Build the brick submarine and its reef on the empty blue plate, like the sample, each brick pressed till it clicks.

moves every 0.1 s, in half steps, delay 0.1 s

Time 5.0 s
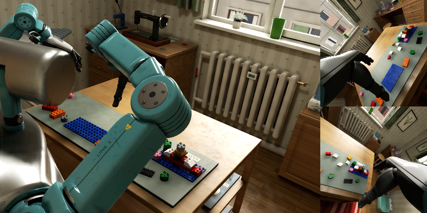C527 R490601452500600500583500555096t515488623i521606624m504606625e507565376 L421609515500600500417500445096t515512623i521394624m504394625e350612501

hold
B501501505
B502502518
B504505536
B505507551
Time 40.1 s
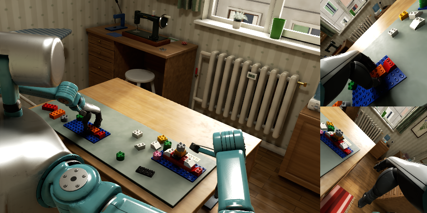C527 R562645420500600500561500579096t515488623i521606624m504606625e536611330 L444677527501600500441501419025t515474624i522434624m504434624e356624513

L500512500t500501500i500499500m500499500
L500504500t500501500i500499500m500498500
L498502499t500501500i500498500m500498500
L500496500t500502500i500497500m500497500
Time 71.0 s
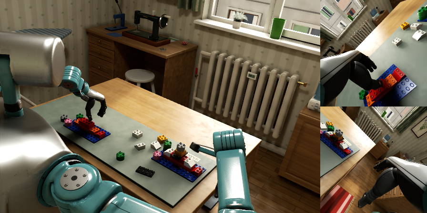C527 R562645421500600500561500579096t515488623i521606624m504606625e536611330 L453663530500600500434500425038t515480624i521427625m504427625e363622515

L611494486500516500500
L610500488501516498500
L610504488501516498500
L610506488501516498500e598498486
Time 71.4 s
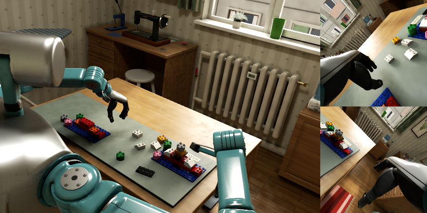C527 R562645421500600500561500579096t515488623i521606624m504606625e536611330 L476662527500600499426499433038t515480624i521427625m504427625e385623515

L610508488501516498500e599496480
L608510489501514498500e596498471
L601514488501514498500
L593514490501514498500
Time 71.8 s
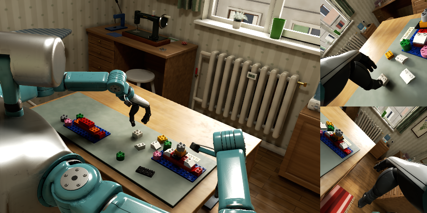C527 R562645421500600500561500579096t515488623i521606624m504606625e536611330 L496664525500600499420499440038t515480624i521427625m504427625e401622511

L582516491501512498500
L572516492501510498500
L560516493501508498500
L549514496501506498500
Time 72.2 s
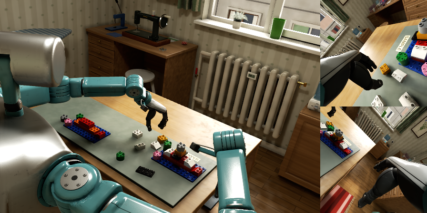C527 R562645421500600500561500579096t515488623i521606624m504606625e536611330 L512667523500600499415499448038t515480624i521427625m504427625e418622502

L535516498501504498500
L523516499
L512510499502502501500
hold
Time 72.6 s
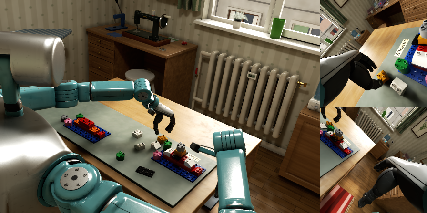C527 R562645421500600500561500579096t515488623i521606624m504606625e536611330 L519670522500600500414500450038t515480624i521427625m504427625e426623495

hold
hold
hold
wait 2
L500522500t500503500i500497500m500497500
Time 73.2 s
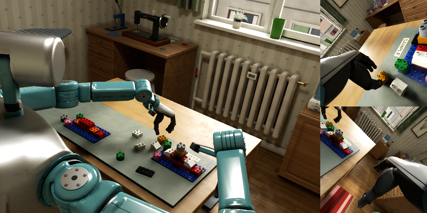C527 R562645421500600500561500579096t515488623i521606624m504606625e536611330 L519670522500600500413500450038t515480624i521427625m504427625e427623494

L498540499499498497500
L498542499
L500528500
hold
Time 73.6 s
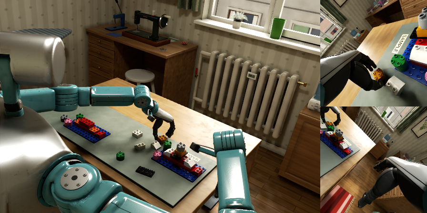C527 R562645421500600500561500579096t515488623i521606624m504606625e536611330 L519677522501600500414501449043t515483624i521424625m504424625e427626494

hold
L500500500
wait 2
Lt500494500i500506500m500505500
Lt500488500i500511500m500511500
Lt500488500i500512500m500511500
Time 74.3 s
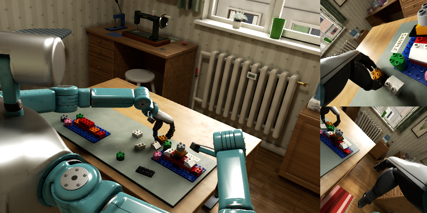C527 R562645421500600500561500579096t515488623i521606624m504606625e536611330 L519678522501600500414501450038t515480624i521427625m504426625e427627493

Lt500498500i500502500m500501500
Lt501494498i499503499m500500499
Lt502483495i499509497m500503498
Lt503475492i499515495m500507497
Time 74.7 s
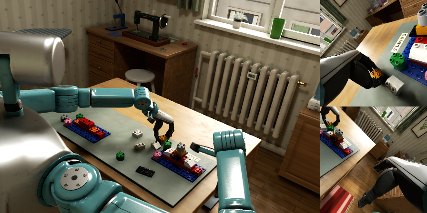C527 R562645421500600500561500579096t515488623i521606624m504606625e536611330 L519678522501600500414501450027t515474624i521432625m504431625e427627493

Lt502477493i500516495
L499486497t502476493i499517495m500509498
L498460495500502500500
L495438484500510500500
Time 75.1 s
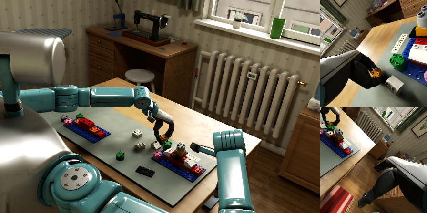C527 R562645421500600500561500579096t515488623i521606624m504606625e536611330 L519676522501600500414501450026t515473624i521432625m504432625e427627494

L490428463500524500500i500517495e476466528
L485438447500532500500
L481458438501536503500
L481480433499538502500
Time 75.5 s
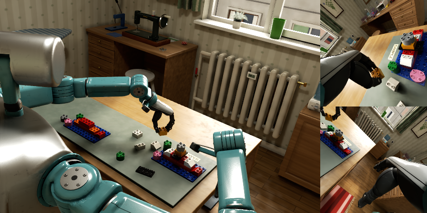C527 R562645421500600500561500579096t515488623i521606624m504606625e536611330 L516662512500600500405501468026t515473624i521433625m504432625e421621500

L483490433499540502500
L482500434500540500500
L482504434500538500500
L481510433499538502500
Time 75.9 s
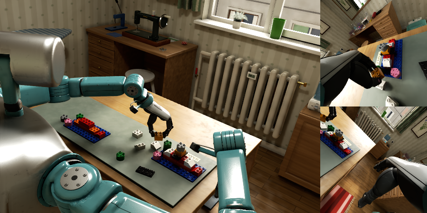C527 R562645420500600500561500579096t515488623i521606624m504606625e536611330 L513661500500600501400501493026t515473624i521433625m504432625e418622502

L482514434499538502500
L482518434500538500500
L483522437500538500500e496514500
L485524442499534502500
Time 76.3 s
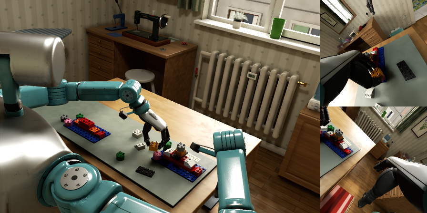C527 R562645421500600500561500579096t515488623i521606624m504606625e536611330 L509664486500600501402500520026t515473624i521433625m504432625e416626503

L488524451499528502500
L490524463499522502500
L492522476498514499500
L496516487498508499500
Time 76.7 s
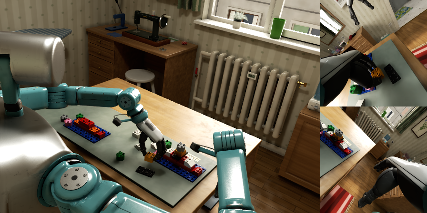C527 R562645421500600500561500579096t515488623i521606624m504606625e536611330 L507670476500600501408500539026t515473624i521433625m504432625e416630502

hold
hold
L500500500
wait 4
L495500488
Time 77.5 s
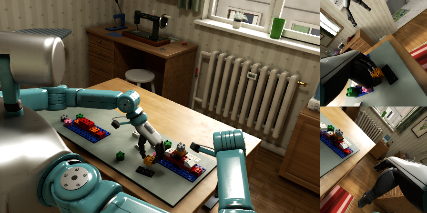C527 R562645421500600500561500579096t515488623i521606624m504606625e536611330 L506671475500600500409500540026t515473624i521433625m504432625e416631502

L488502476
L487510473502498501500
L491518479
L493520487
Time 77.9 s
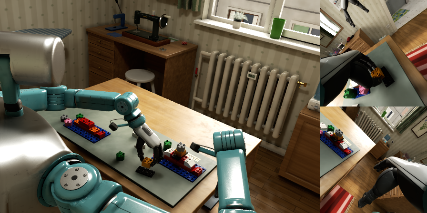C527 R562645421500600500561500579096t515488623i521606624m504606625e536611330 L504672472500600500408500540026t515473624i521433625m504432625e415631502

L495518493
L497514496
L500510500
L500506500
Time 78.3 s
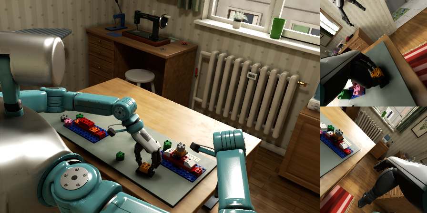C527 R562645421500600500561500579096t515488623i521606624m504606625e536611330 L503675470500600501408499539026t515473624i521433625m504432625e414633502

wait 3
L500504500500500500500
hold
hold
L500510500t502471489i499520493m501510496
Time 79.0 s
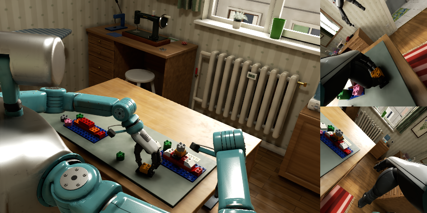C527 R562645421500600500561500579096t515488623i521606624m504606625e536611330 L503676470500600501408500539026t515473624i521433625m504432625e414634502

L500516500t502469488m501511496
L500524500
L500528500i499520493
L499526502
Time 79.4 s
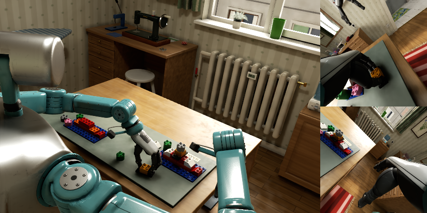C527 R562645420500600500561500579096t515488623i521606624m504606625e536611330 L504677470501600501408501539025t514474624i521434625m504433624e414635502

L499526502t504468488i499520493m500509497
hold
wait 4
L500512500t504470489i499518494
L499498502
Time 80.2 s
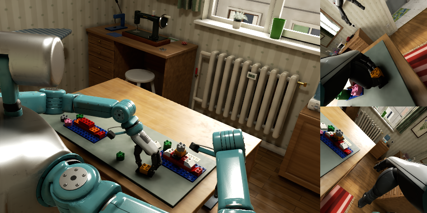C527 R562645420500600500561500579096t515488623i521606624m504606625e536611330 L504677470501600501408501539025t514474624i521434625m504433624e414635502

L489482512499494502500t504472490i500517495m501508498
L475464525500484500500t503473491i500516495m501507498e472476524
L456458540500474500500t503474491
L444464552500466500500m500508497
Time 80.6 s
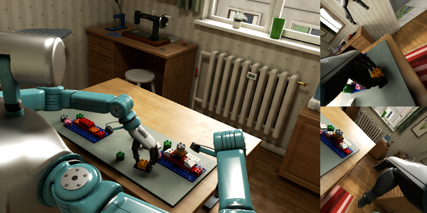C527 R562645421500600500561500579096t515488623i521606624m504606625e536611330 L500672473500600501405500532026t515474624i522433625m505432625e411633504

L437472560500462500500
L436476561500462500500
L434478560499462502500t503475492i499516495
L434480560499462502500
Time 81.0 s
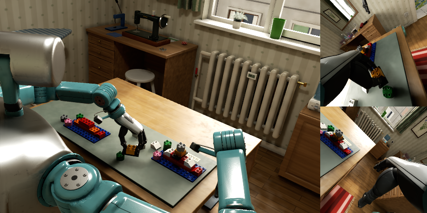C527 R562645421500600500561500579096t515488623i521606624m504606625e536611330 L485666487500600500400500503026t515474624i521433625m504432625e394629512

L436482561500462500500
L436486561500462500500e433484512
L435488559499462502500
L435486559501462503500
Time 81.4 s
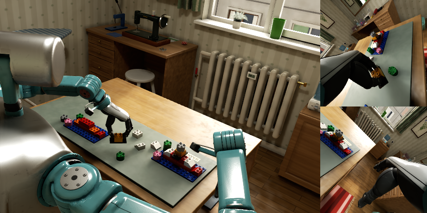C527 R562645421500600500561500579096t515488623i521606624m504606625e536611330 L474663498500600500402500478026t515474624i521433625m504432625e383627514

L437488560501464503500
L436490561500464500500
L434492560500462500500
L434492560500462500500
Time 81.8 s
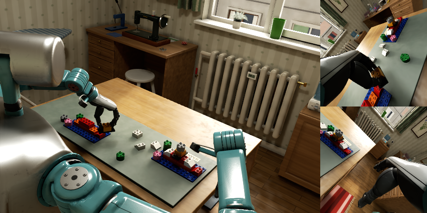C527 R562645421500600500561500579096t515488623i521606624m504606625e536610330 L460660511500600500412500453026t515474624i521433625m504432625e370625515

L437494560500462500500
L438498558499462502500
L442500555499466502500e459490492
L449504550502470501500e463488492
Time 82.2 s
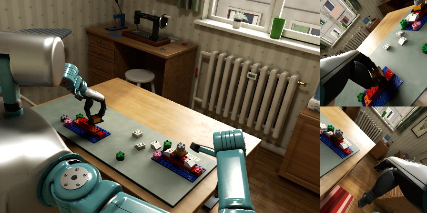C527 R562645421500600500561500579096t515488623i521606624m504606625e536611330 L446659524500600499430499429026t515474624i521433625m504432625e356623513

L458508541502474501500
L465512532500478500500
L477518522500486500500
L490520511
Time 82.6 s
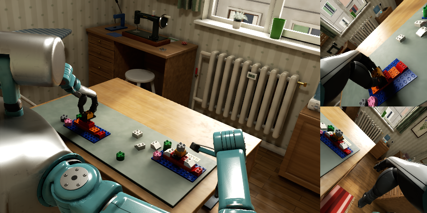C527 R562645421500600500561500579096t515488623i521606624m504606625e536611330 L438662531500600500442500419026t515474624i521433625m504432625e351623511

L496514503
hold
hold
hold
hold
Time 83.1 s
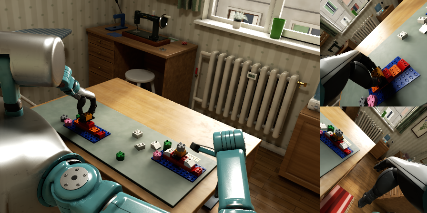C527 R562645421500600500561500579096t515488623i521606624m504606625e536611330 L438663532500600500442500419026t515474624i521433625m504432625e350623511

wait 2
L500502500
L500504500
L500508500
L500510500
hold
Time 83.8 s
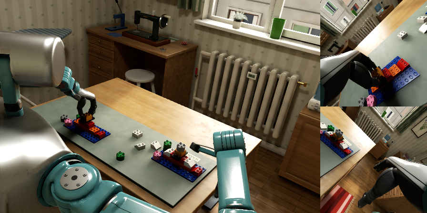C527 R562645421500600500561500579096t515488623i521606624m504606625e536611330 L438665532500600500442500419026t515474624i521433625m504433625e350624511

hold
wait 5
L498510499t504470489i499520493m500510496
L498516499t504469489m500511496
L500524500500500500500
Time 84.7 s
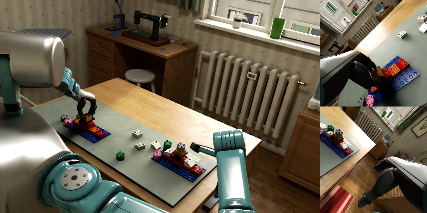C527 R562645420500600500561500579096t515488623i521606624m504606625e536611330 L438665532500600501442501419025t515474624i521433625m504433625e350624511

L500530500t504469488i499521493
Li499520493
L498526499t504468487m501509497
hold
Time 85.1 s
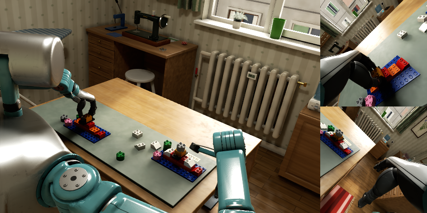C527 R562645420500600500561500579096t515488623i521606624m504606625e536610330 L438666532501600501442502419025t514474624i521434625m504433624e350625511

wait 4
L500520500t502483496i500510498m500505499
L500514500t500500501i500501500m500501500
L500508500t500501500i500499500m500499500
L500504500t500501500i500498500m500498500
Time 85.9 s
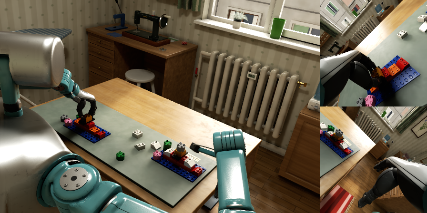C527 R562645420500600500561500579096t515488623i521606624m504606625e536611330 L438666532501600501442501419027t514476624i521433625m504433625e350625511

L500502500t500501499i500498500m500498500
L500496500t500502500i500497500m500497500
L505476498t501507500i500491500m500493500
L516454495
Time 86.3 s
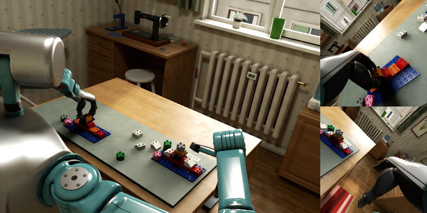C527 R562645421500600500561500579096t515488623i521606624m504606625e536611330 L438666532500600500442500419031t514477624i521431625m504430625e350625511

L546452486t501504501m500496501
L577466477500502500500i500499501m500498501e581488522
L598486472500504500500
L603496471500504500500
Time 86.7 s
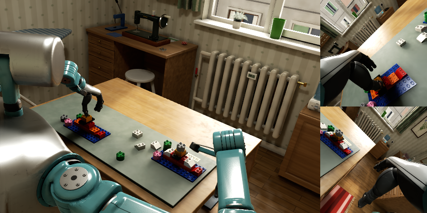C527 R562645421500600500561500579096t515488623i521606624m504606625e536611330 L449657528500600500441500419044t515483625i521423625m504424625e365622515

L604506469
L603510471500502500500
L602514470500504500500
L602516470
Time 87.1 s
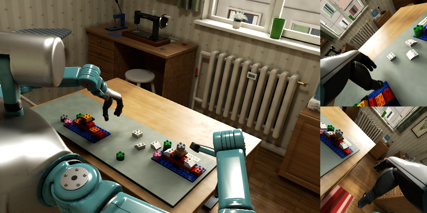C527 R562645421500600500561500579096t515488623i521606624m504606625e536611330 L468658523500600500440500420044t515483625i521424626m504424626e382624515

L602520470501504498500e593502477
L599522471
L591522473501504498500
L583522476
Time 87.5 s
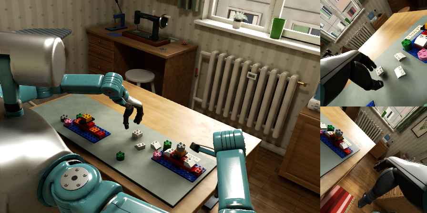C527 R562645421500600500561500579096t515488623i521606624m504606625e536611330 L492662516499600500437500422044t515483625i521424626m504424626e406625508

L572522479
L564522482500502500500
L553520485
L543518487
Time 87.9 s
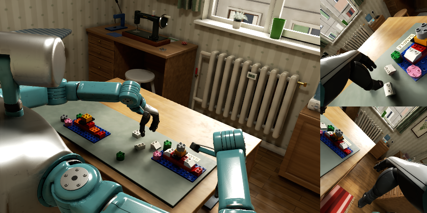C527 R562645421500600500561500579096t515488623i521606624m504606625e536611330 L505666512499600500436499423044t515483625i521424626m504424626e417625502

L530518491
L521516495501502498500
L510510498
L503504499
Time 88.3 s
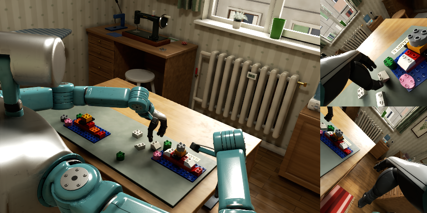C527 R562645421500600500561500579096t515488623i521606624m504606625e536611330 L512670510499600500435500424044t515483625i521424626m504424626e423627497

hold
hold
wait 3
L500526500
L502550501500502500500e497518496
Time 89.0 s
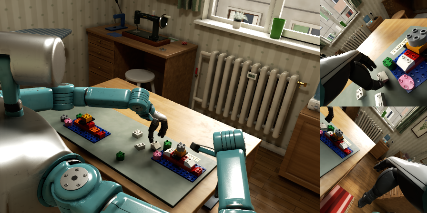C527 R562645421500600500561500579096t515488623i521606624m504606625e536611330 L512670510500600500435500424044t515483625i521424626m504424626e423628497

L500550500
L500530500
L500514500
hold
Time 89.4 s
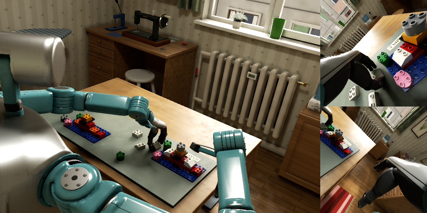C527 R562645421500600500561500579096t515488623i521606624m504606625e536611330 L512679510500600500435500424044t515483625i521424626m504424626e423630496

hold
hold
Lt500493500i500507500m500506500
Lt500487500i500512500m500512500
Lt500487500i500513500m500513500
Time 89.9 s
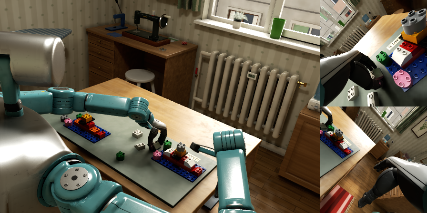C527 R562645421500600500561500579096t515488623i521606624m504606625e536611330 L512679510500600500435500424032t515477625i521430626m504429626e423631496

Lt500496499i500504499m500502499
Lt501487496i500508497m500502498
Lt502476492i499513495m500505497
Lt503473491i499516494m500507497
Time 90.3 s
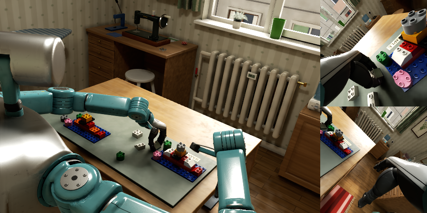C527 R562645421500600500561500579096t515488623i521606624m504606625e536611330 L512679510500600500435500424026t515474624i521433625m504432625e423631496

Li499518494m500509497
L495488502
L485466503
L462450507
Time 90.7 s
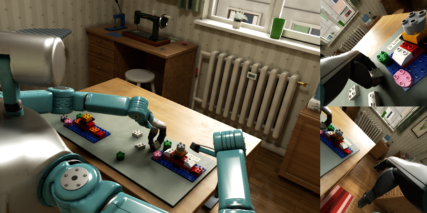C527 R562645421500600500561500579096t515488623i521606624m504606625e536611330 L511676510500600500435500424026t515473624i521433625m504432625e421630498

L434448515500498500500
L410458521500496500500
L398468523500496500500e408490551
L393478523499496502500e404490545
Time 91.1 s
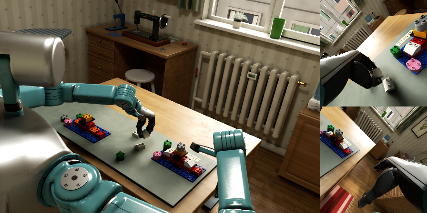C527 R562645421500600500561500580096t515488623i521606624m504606625e536611330 L495667514501600501436501423026t515473624i521433625m504432625e406627508

L393482523499496502500e402494537
L393488523497496501500e401498529
L393492523497496501500e399498521
L398496523499496502500e400498513
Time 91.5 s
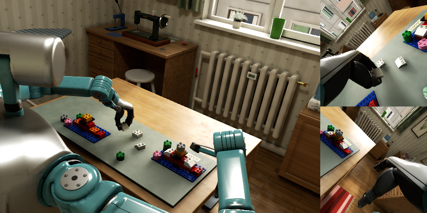C527 R562645421500600500561500579096t515488623i521606624m504606625e536611330 L475664518501600500438501421026t515473624i521433625m504432625e391627513

L404500520499496502500e407496505
L414502518499496502500
L424506516500496500500
L441514514
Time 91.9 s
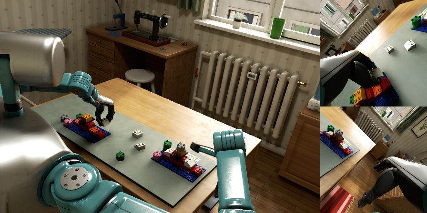C527 R562645421500600500561500579096t515488623i521606624m504606625e536611330 L454664522501600500441500420026t515473624i521433625m504432625e367626514

L460522508
L477528506499498502500
L490528502
L497522501
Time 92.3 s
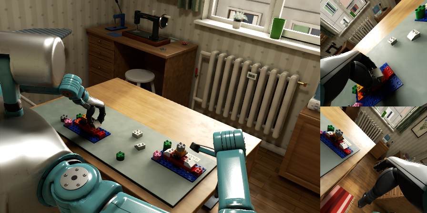C527 R562645420500600500561500579096t515488623i521606624m504606625e536611330 L448670523500600500442500419026t515473624i521433625m504432625e361628513

hold
hold
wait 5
L498502504
L495504506
